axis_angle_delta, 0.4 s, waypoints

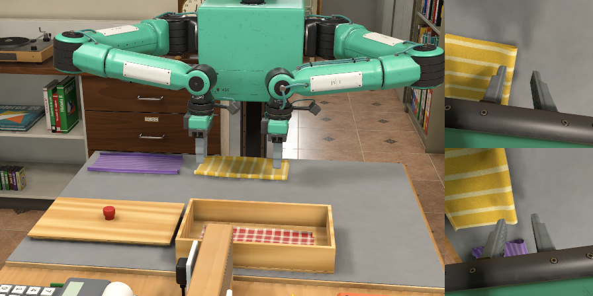R 491 -98 76, 2 0 -100, 100 -2 2, 35. L 499 105 74, 2 0 -100, 100 -3 2, 35. Base. Camera 2014 151 711, -92 -12 -37, -12 99 0

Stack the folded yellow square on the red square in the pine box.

right position: -1.0 -0.2 -0.2; rotation: 0.04 0.99 -0.11 1.1
left position: -1.0 -0.2 -0.2; rotation: -0.11 0.99 0.00 1.0
base: 0.0 0.0 0.0
